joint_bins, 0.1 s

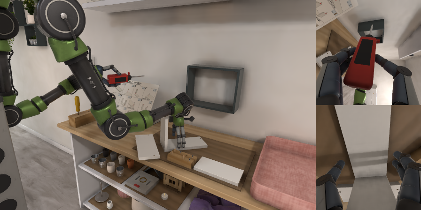R joints 21 16 84 37 -84 114, 582 -348 826, 0 0 -100, -69 -72 0, 114, tips 0 -66 145, 12 65 146, -12 65 147. L joints -8 -12 126 106 -43 83, 512 -3 1129, 66 -73 -20, -3 -28 96, 35, tips 0 20 141, 12 -32 147, -12 -32 147. Torso joints 633. Base. Camera -253 -790 1314, 79 54 -30, 57 -82 1

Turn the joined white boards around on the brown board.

128 128 126 128 130 127 230 128 128 128 128 128 128 128 128 128 128 128 128 128 128 128 40 128 128 128 128 128 128 128 128 128 128 128 128 128
